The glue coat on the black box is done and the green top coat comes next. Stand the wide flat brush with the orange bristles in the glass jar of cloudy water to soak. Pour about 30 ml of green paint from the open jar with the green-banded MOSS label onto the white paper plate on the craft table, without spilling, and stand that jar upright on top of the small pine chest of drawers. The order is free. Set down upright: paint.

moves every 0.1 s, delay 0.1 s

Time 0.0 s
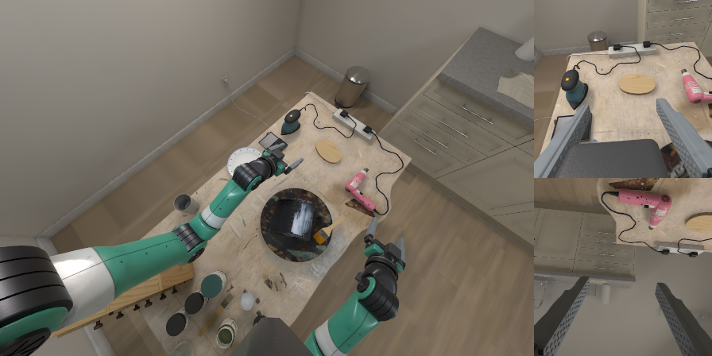C569 R594644263558554561428500569080e517624183 L522644332558554561572500431080e445624252

hold
B500499502
B499496506
B499491512
B498487518
B498482525
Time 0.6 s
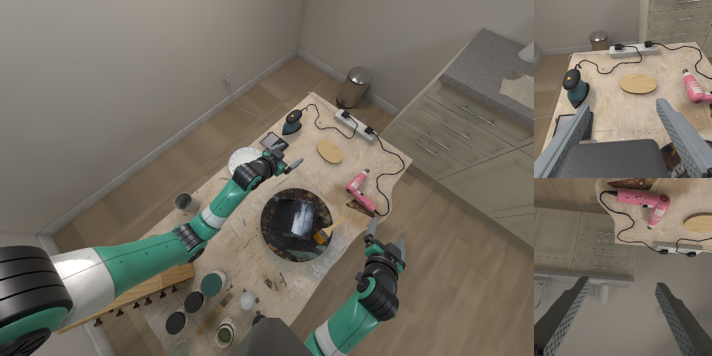C569 R598647264558554561428500569080e522626183 L526647333558554561572500431080e449626251

B497478531
B497473538
B496469543
B496465549
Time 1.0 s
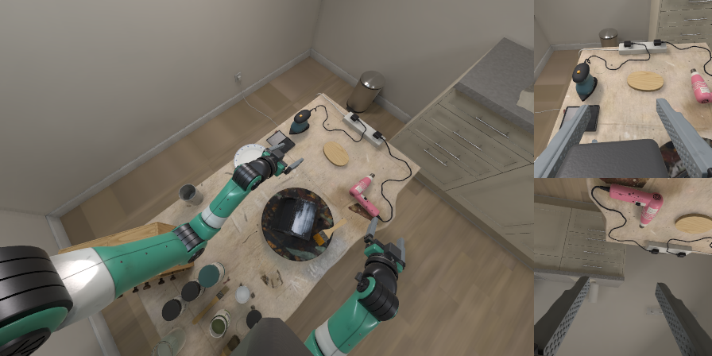C569 R595646265556554563425500566080e522625181 L520646331556554563575500434080e447625247

B496462554
B496459559
B495455564
B495452568
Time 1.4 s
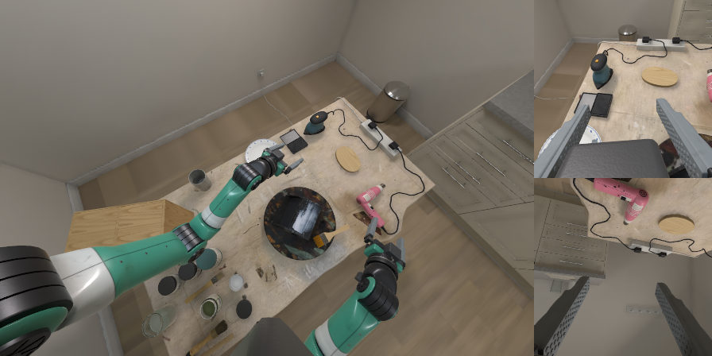C569 R596646266556554563426500567080e524625183 L522646333556554563574500433080e448625247

B495448572
B496446576
B496444580
B495442582
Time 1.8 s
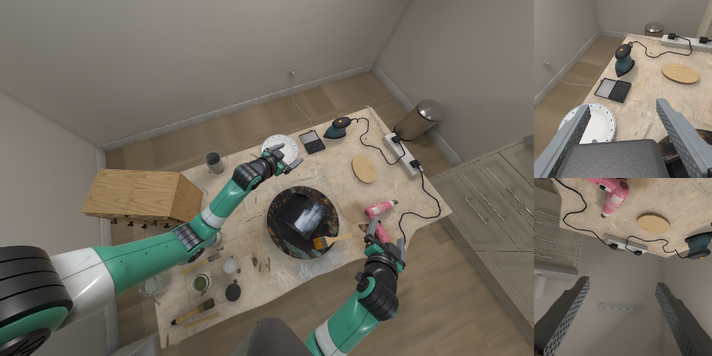C569 R597647267555554564424500565080e527626182 L521647332555554564576500435080e450626244

B495440585
B495438587
B496437589
B495436590
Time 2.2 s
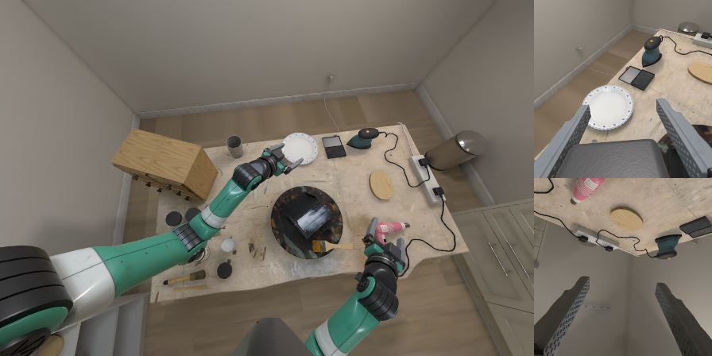C569 R597644269553554566422500563080e527624182 L519644331553554566578500437080e449624244

B495435591
B495435591
B496436590
B496436590
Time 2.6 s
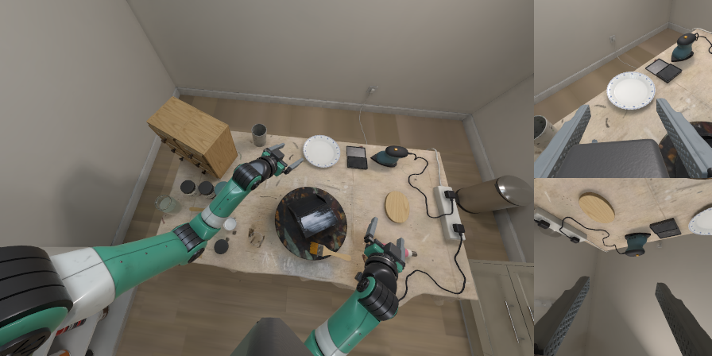C569 R596647267554554564423500564080e527626181 L519647331554554564577500436080e448626243

B495437589
B495438588
B495439586
B495441583
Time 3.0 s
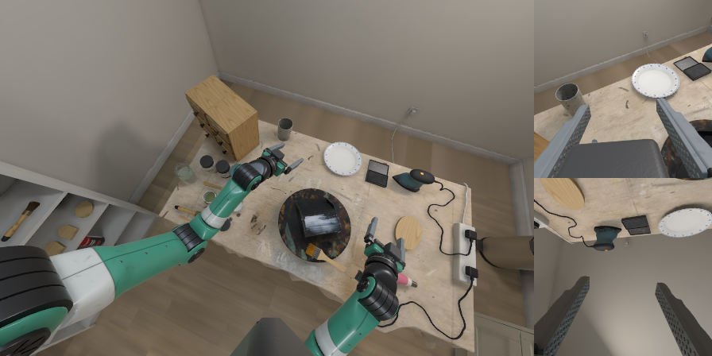C569 R594648267555554564424500565080e525627182 L518648332555554564576500435080e446627244

B495443580
B496445577
B496448574
B495451570
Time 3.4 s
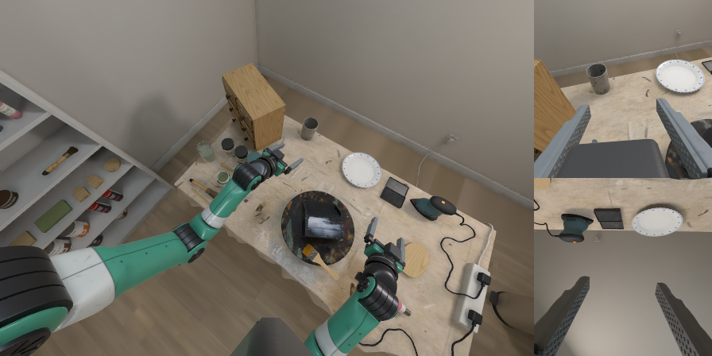C569 R594651266555554564424500566080e524630181 L519651331555554564576500434080e446630244

B495454565
B496457561
B496460556
B496464551
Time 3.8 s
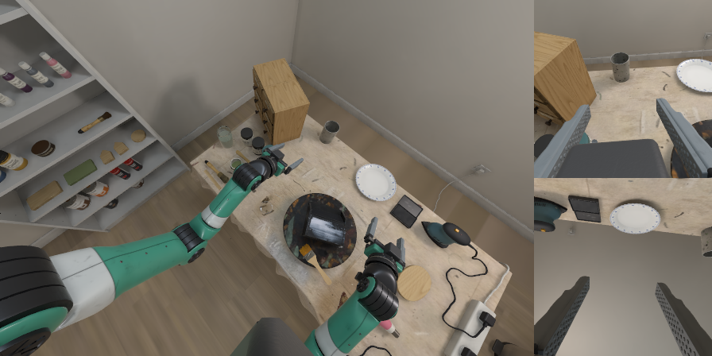C569 R590648269556554563425500567080e518628185 L516648335556554563575500433080e442628250

B496468545
B497473539
B497477533
B497481527
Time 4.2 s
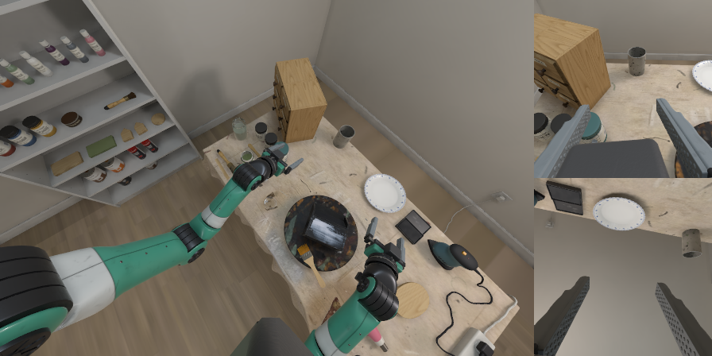C569 R596647263557554562426500567080e522626180 L522647330557554562574500433080e447626247

B498485521
B499490514
B499494508
hold
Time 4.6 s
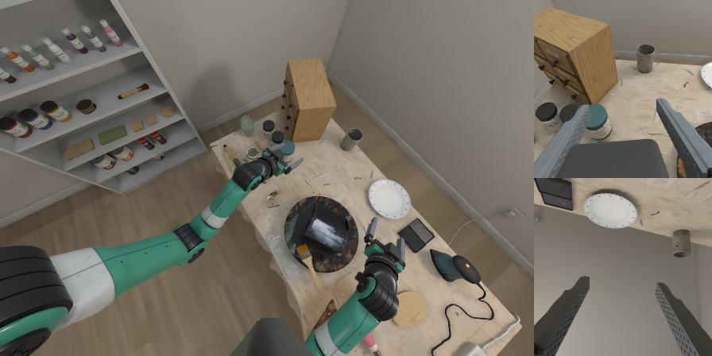C569 R597644265557554562427500568080e521624183 L524645333557554562573500432080e448624251

hold
hold
R498504498500502497460
R496509495500504493500
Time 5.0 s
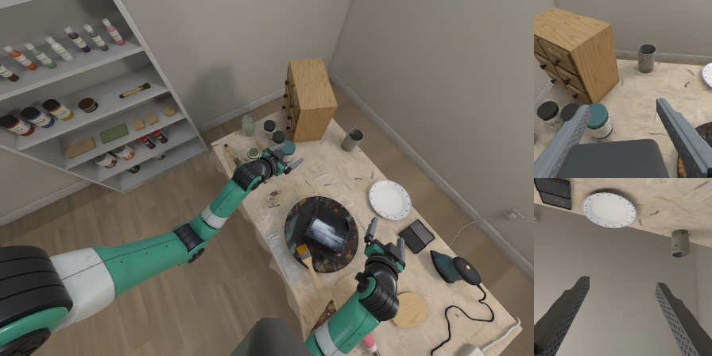C569 R597645264558554561428500569080e520624183 L524645333558554561573500431080e448624252

R492515491499505488500
R490517489499504484500
R488519487498501481500
R486520486497498479500
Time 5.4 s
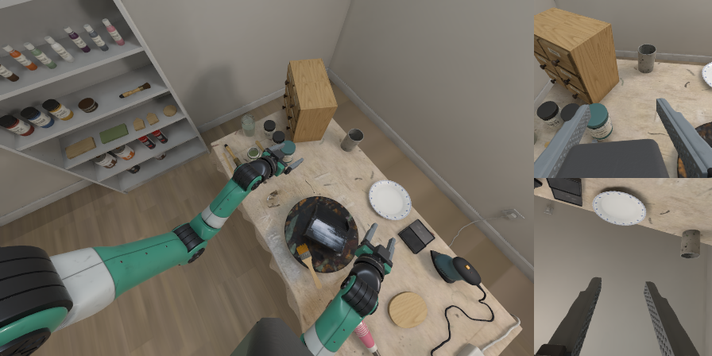C569 R594650261570543557432513572040e513627177 L524645333558554561573500431080e448624252

R485521484497495479500
R483521484498492481500
R482522483504490489500
R481522482510490497500
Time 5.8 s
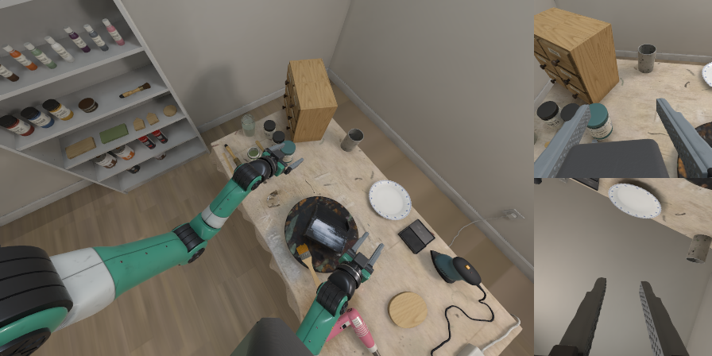C569 R589657256574529561432529567040e506628169 L524645333558554561573500431080e448624252

R482521481515492505500
R483520481517494509500
R484519481517494510500
R484519479515493508500
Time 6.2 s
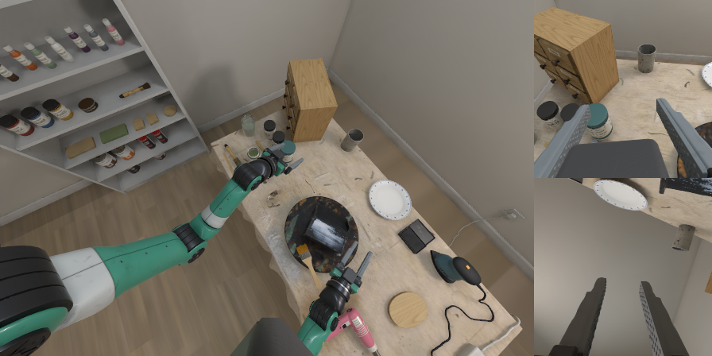C569 R583664249566521572425514565040e502628164 L524645333558554561573500431080e448624252

R483519478508489503500
R483519478501487498500
R483518479494485496500
R483518480491484496500
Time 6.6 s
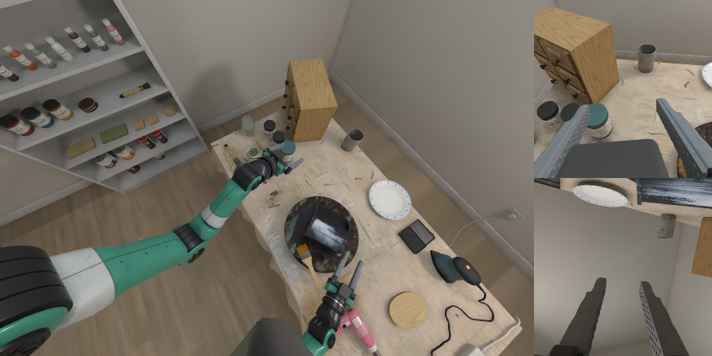C569 R577671241555517582417507555040e499628163 L524645333558554561573500431080e448624252

R483519480489483497500
R483519479488482498500
R484519479486482499500
R485518479485483500500
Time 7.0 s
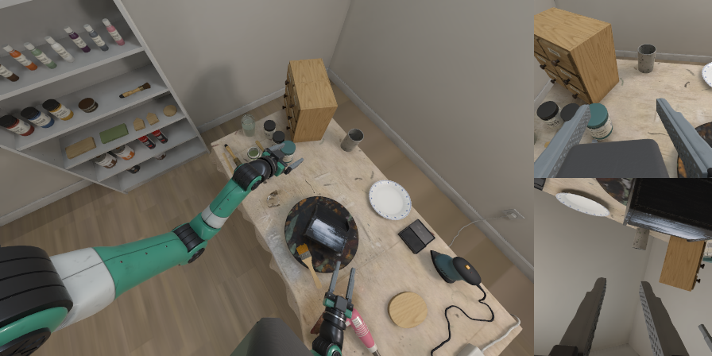C569 R571677234538526589408516535040e499628164 L524645333558554561573500431080e448624252

R487517481484483501500
R487515482484483502500
R488514482483483502500
R489513483483484502500
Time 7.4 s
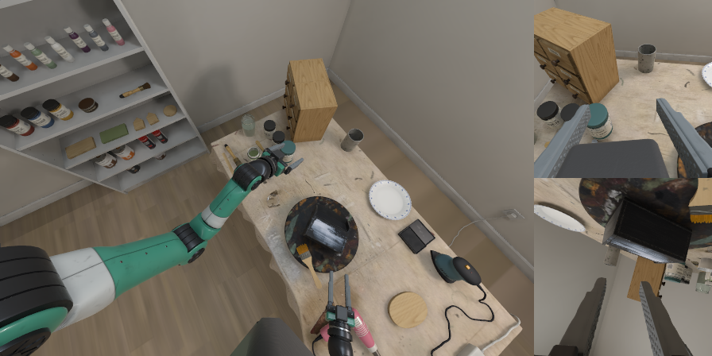C569 R566684226517545587402519509040e502628165 L524645333558554561573500431080e448624252

R490513484483484502500
R490511485483485503500
R491511485483485503500
R491510484483485503500
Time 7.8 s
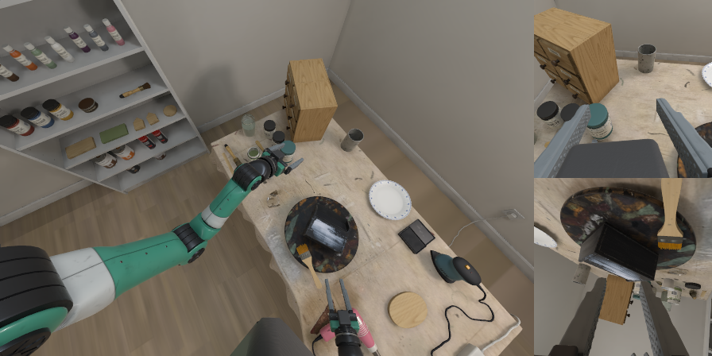C569 R563688221502561579402517490040e506628165 L524645333558554561573500431080e448624252

R492510485483485503500
R492509485483486504500
R493508486484487504500
R494506488486489504500
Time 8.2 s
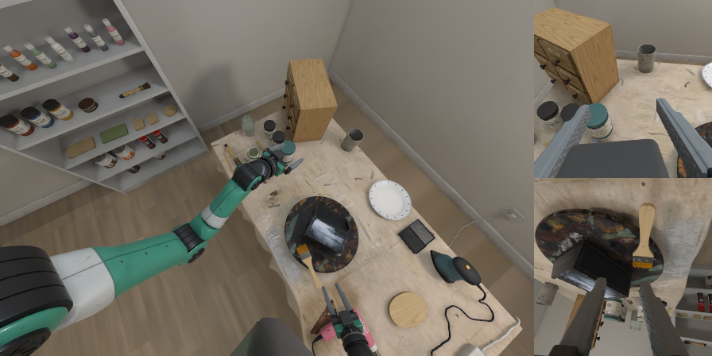C569 R559691215485577562406508468040e512628166 L524645333558554561573500431080e448624252

R495505490488491503500
R496503493491494503500
R497502496
hold
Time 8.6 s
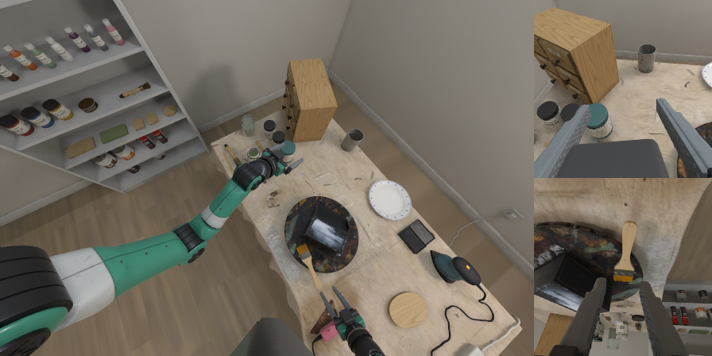C569 R558693212478583551408500460040e515627168 L524645333558554561573500431080e448624252

hold
hold
R500501500
R500505500e500505500 L500505500e500505500
R500512500e500512500 L500512500e500512500
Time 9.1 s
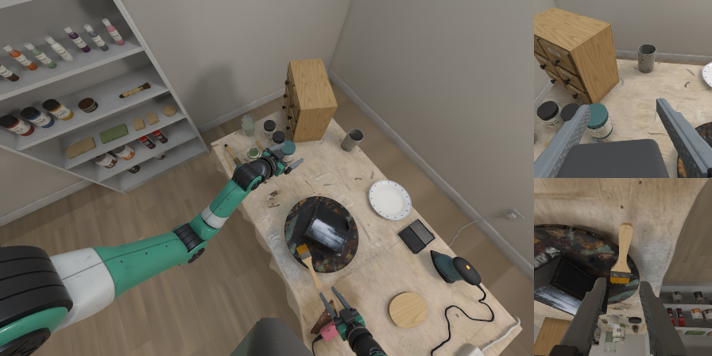C569 R558693212477583551409500460040e515627168 L524645333558554561573500431080e448624252

R500521500e501520500 L500522500e500520500
R500529500e501524500 L500529500e499524499
R500531500e502525500 L500531500e499526499
R500529500e501525500 L500529500e499526499
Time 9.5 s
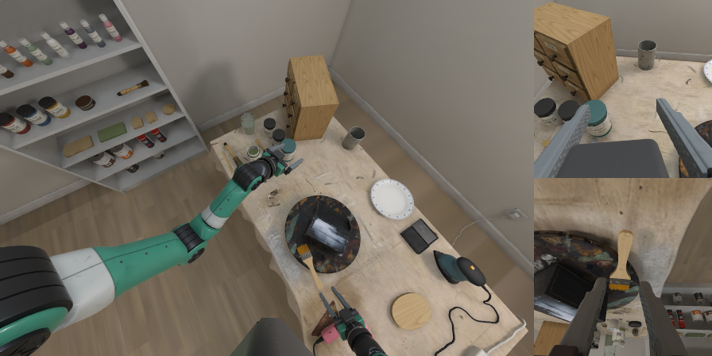C569 R555698209478583551408500461040e513632165 L523650330558554561572500431080e446629250

R500525500e500525500 L500524500e500525500
R500524500e500525500 L500524500e500525500
R500521500e499525500 L500521500e500525500
R500515500e498522500 L500515500e501522501
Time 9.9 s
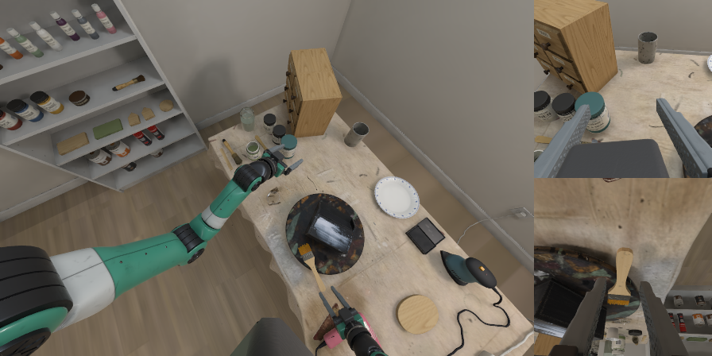C569 R560700210477583551409500460040e518634166 L526652331558554561573500431080e449631250

hold
hold
hold
hold
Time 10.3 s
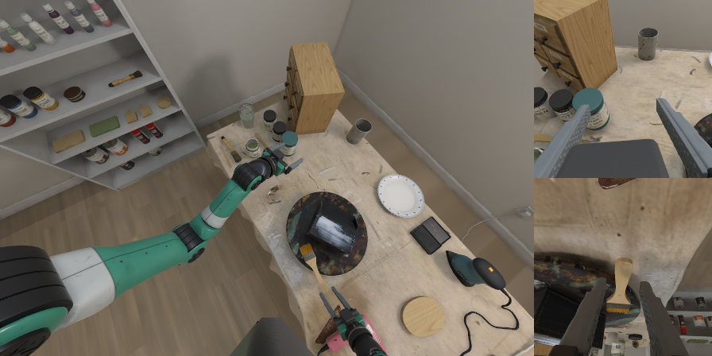C569 R559694212477583551408500460040e517628168 L526646333558554561573500431080e449625252

hold
R500502501500500500497
R500504501
R500507502
R500510503
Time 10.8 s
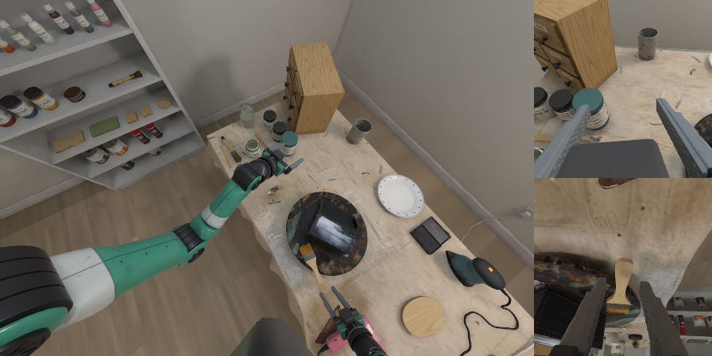C569 R559695212477583551409500460037e517628168 L526646333558554561573500431080e449625252

R500512505
R499513506500501500500
R498514507
R497515508
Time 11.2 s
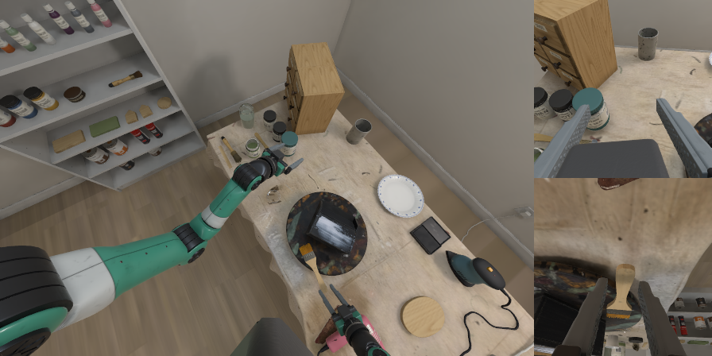C569 R559700214478583551408500460037e518628168 L526646333558554561573500431080e449625252

R497515509
R497515509
R497513508
R497511506
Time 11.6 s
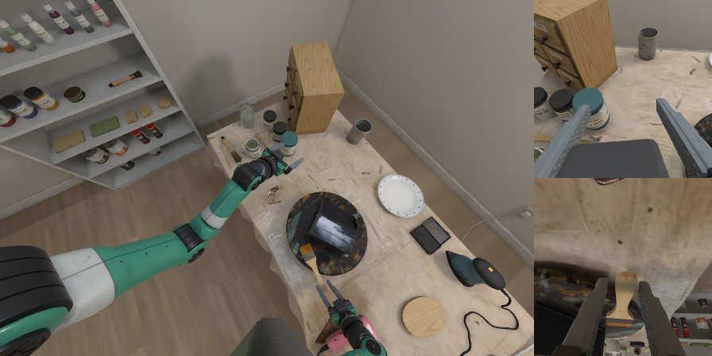C569 R558704217478583551408500460037e520628169 L526646333558554561573500431080e449625252

R498507504
hold
hold
R500500500500500500483
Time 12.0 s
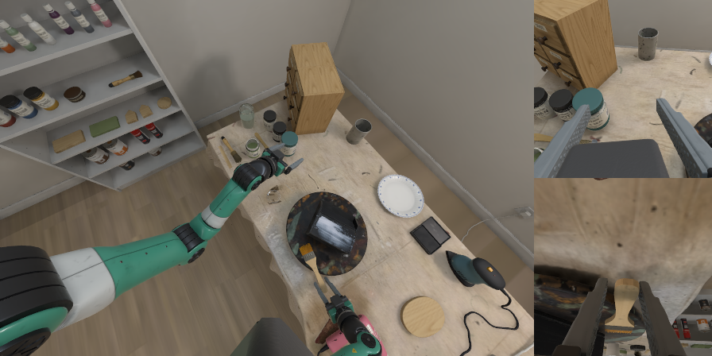C569 R557707218478583551408500460037e520628170 L526646333558554561573500431080e449625252

hold
hold
hold
hold
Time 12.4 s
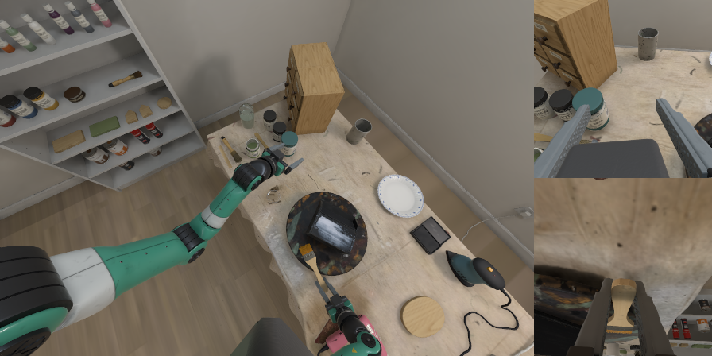C569 R557707218478583551408500460024e520628170 L526646333558554561573500431080e449625252

hold
R500494500500500500496
R500487499
R501475499
R501467498500499499500
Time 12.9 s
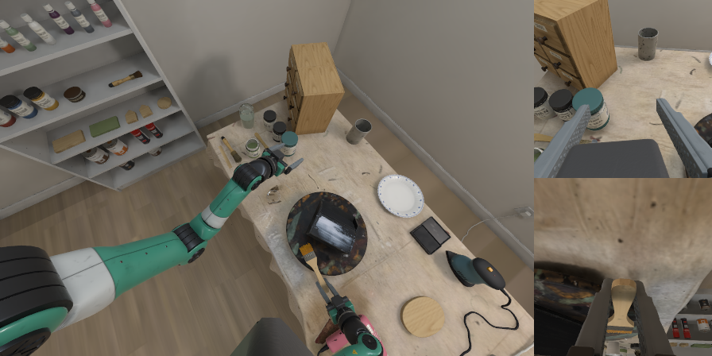C569 R557701218478583551408500460023e518628169 L526646333558554561573500431080e449625252

R503464499501498498500
R503466499501496497500
R506471502503493494500
R509476505504490491500
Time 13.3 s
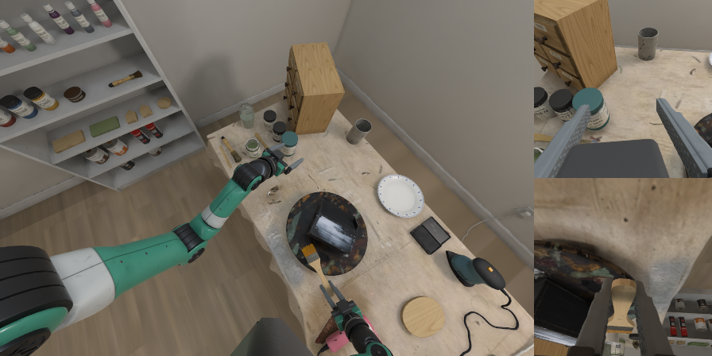C569 R559691218480584551410504457023e516629168 L526646333558554561573500431080e449625252

R512483508505487487500
R513486509506485486500
R514488510506484484500
R514488510506484484500
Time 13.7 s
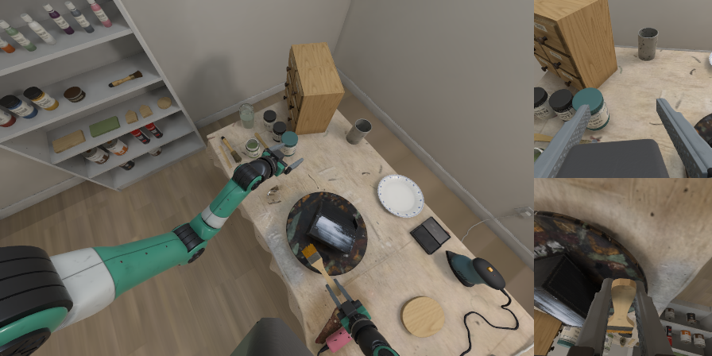C569 R563685221484583553421522443023e517628169 L526646333558554561573500431080e449625252

R513487510505484484500
R513487510505484484500
R512487510505484484500
R512487510505484484500
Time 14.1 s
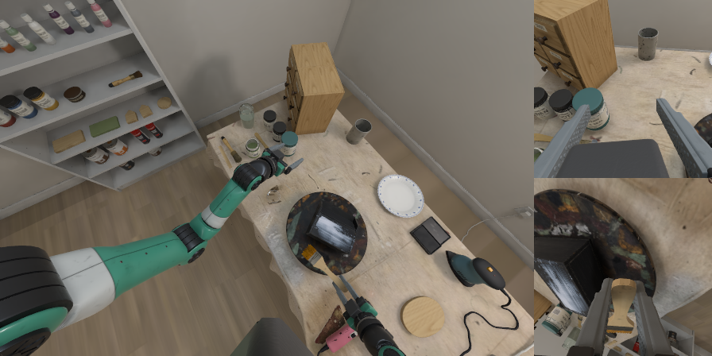C569 R568680225490582556442541430023e518628169 L526646333558554561573500431080e449625252

R511487509505485485500
R511487509504485485500
R511487509504485485500
R511486510504485484500
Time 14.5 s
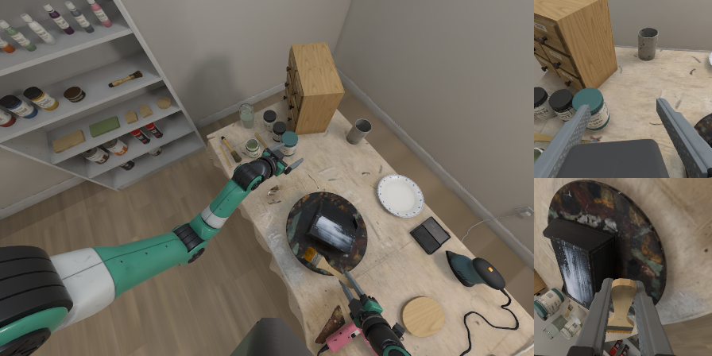C569 R572675228495580559465554423023e519628170 L526646333558554561573500431080e449625252

R511485510504484484500
R510485510503484483500
R510485510503484483500
R510485510503485483500
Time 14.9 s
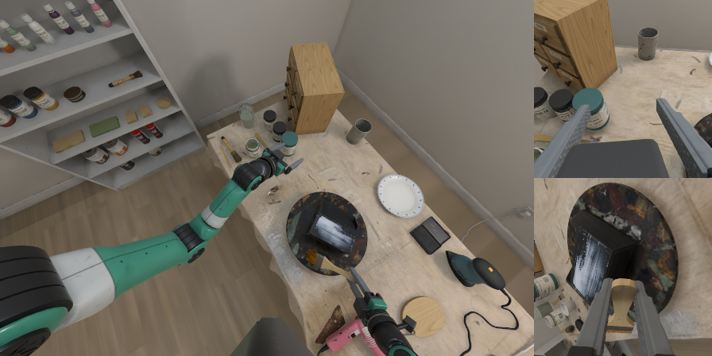C569 R575671231499579561489561421023e521627171 L526646333558554561573500431080e449625252

R510485510503485483500
R509484510503485483500
R508484510503485483500
R508484510503485483500
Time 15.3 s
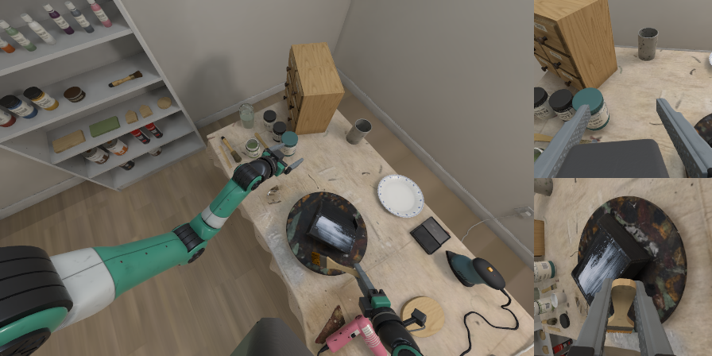C569 R579665235504576565520563425023e522627172 L526646333558554561573500431080e449625252

R508484510503486484500
R508484510502486484500
R508484510502486484500
R507484510502486483500
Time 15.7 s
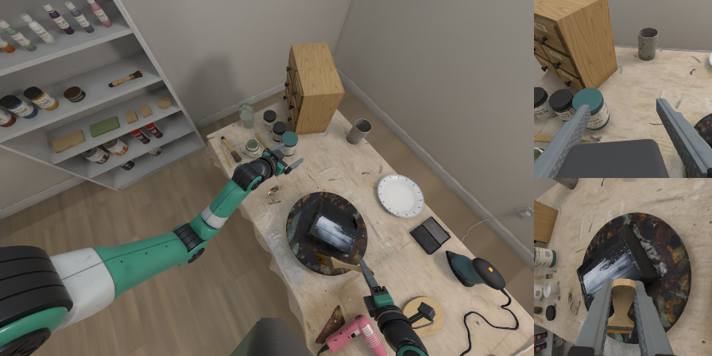C569 R581660238507573567542559431023e524627173 L526646333558554561573500431080e449625252

R507483510502486482500
R506483510502486482500
R506482510501486482500
R506482510501486482500
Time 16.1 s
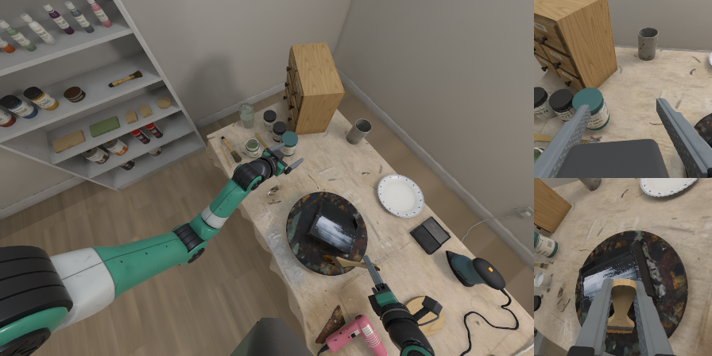C569 R583654242510570571565549442023e525626174 L526646333558554561573500431080e449625252

R506482510501486481500
R505483509501486481500
R505482509501486482500
R504481509501487482500
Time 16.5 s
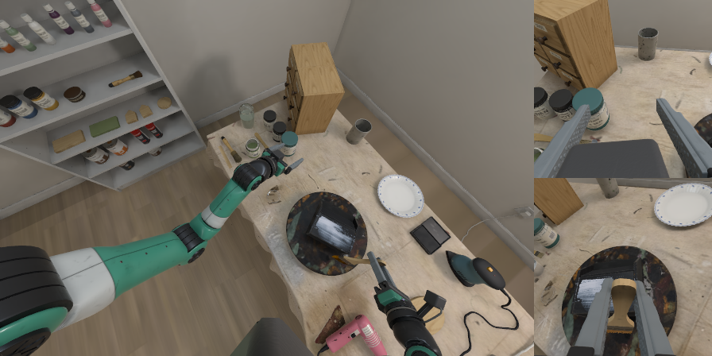C569 R585647245514566573584532455023e526626175 L526646333558554561573500431080e449625252

R504482510501487482500
R503483509501488482500
R503483509501488483500
R503484508501489484500
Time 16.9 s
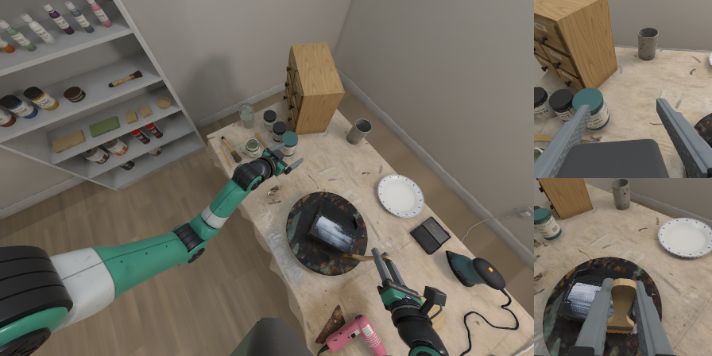C569 R586641248516562577594513469023e527625176 L526646333558554561573500431080e449625252

R502487506500491487500
R502491504500494491500
R501495502500497495500
hold
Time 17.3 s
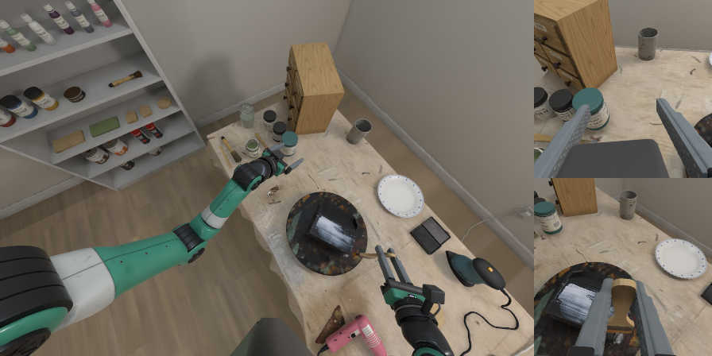C569 R587637250517560578598501478023e528625177 L526646333558554561573500431080e449625252

hold
hold
B501501502
B506503509
B512507519
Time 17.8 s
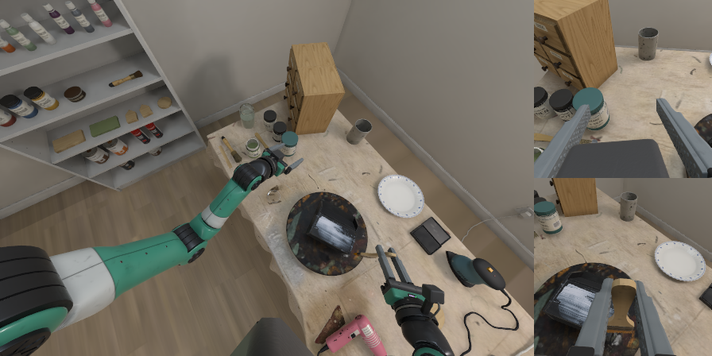C569 R587637253516560579598500479023e528625178 L524646335557554562574500432080e449625252

B520512530
B526516540
B532520550
B537524558
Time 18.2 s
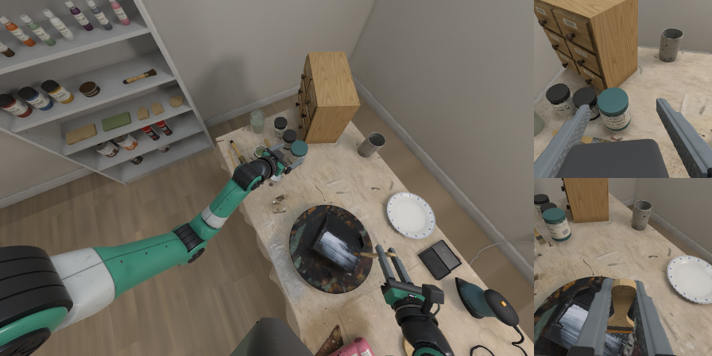C568 R580638261517560579598500479023e522625187 L517647343557554562574500432080e442626261

B541527566
B545530572
B548533577
B551535581
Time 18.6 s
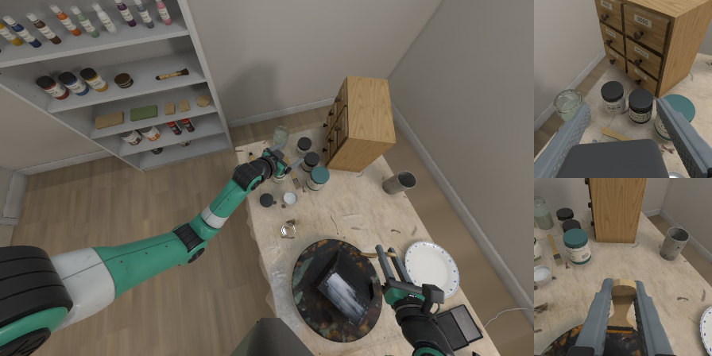C569 R585642264514560579598500482023e529630188 L520651344555554564576500435080e447630260

B552536584
B553536586
B553536586
B552536584
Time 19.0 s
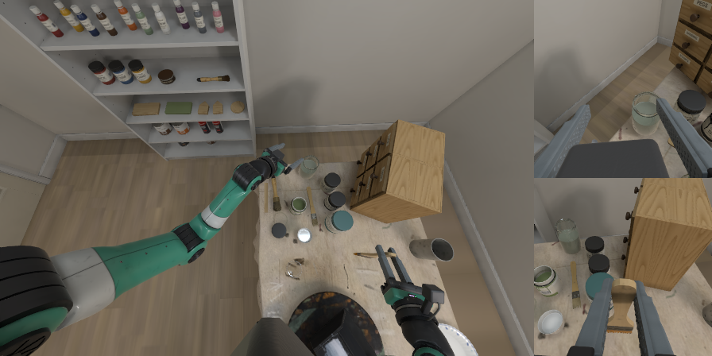C569 R583640269512560579599500486023e528628186 L515649347553554565578500437080e446628257

B550535581
B548533577
B545530573
B541527566
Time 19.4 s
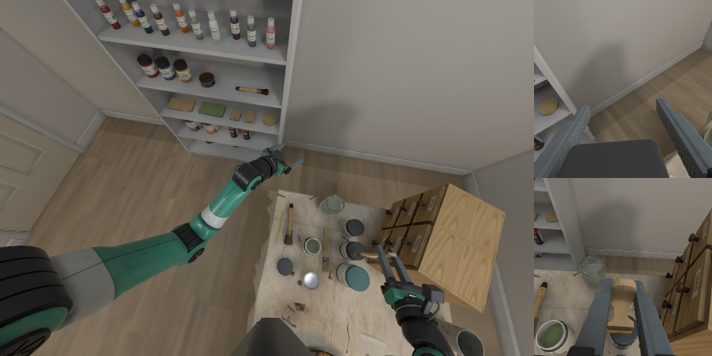C569 R585641261515560579598500482023e529628185 L521649341556554563575500434080e447629257

B536524558
B531520549
B526516541
B520512531
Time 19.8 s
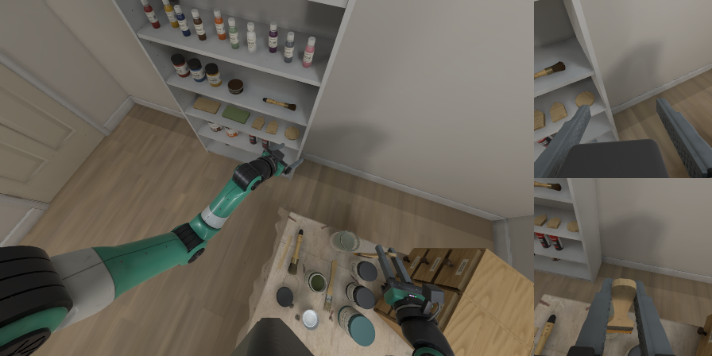C569 R585638259515560579598500481023e527626182 L521647340556554563575500434080e447626255

B513508520
B506504509
hold
hold
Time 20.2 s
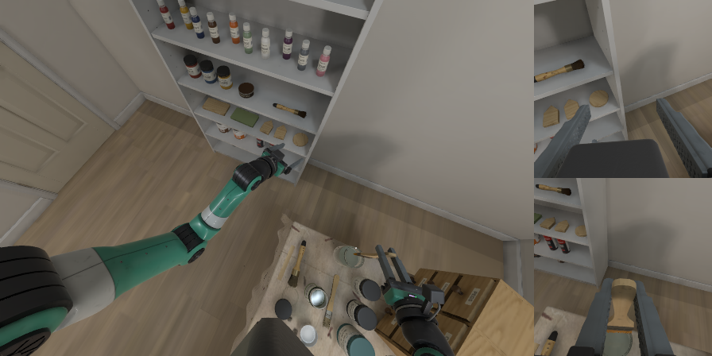C569 R582634249518560578597500477023e522622176 L521643333558554561572500431080e444622252

hold
hold
R499504498
R497509497
R496519496499500500500
